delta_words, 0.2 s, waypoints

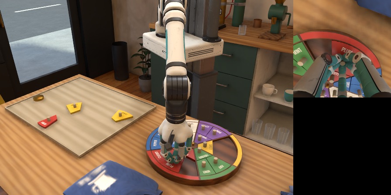R 76 593 690, 0 100 0, -33 0 94, 9, tips 0 -12 147, 12 -4 147, 8 11 147, -7 11 147, -11 -4 147. Base. Camera 637, -1 47 88, 100 3 0

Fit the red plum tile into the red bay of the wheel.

R left 1 down 1 open 1t500499499i500500500m499500499r500501500l500500499
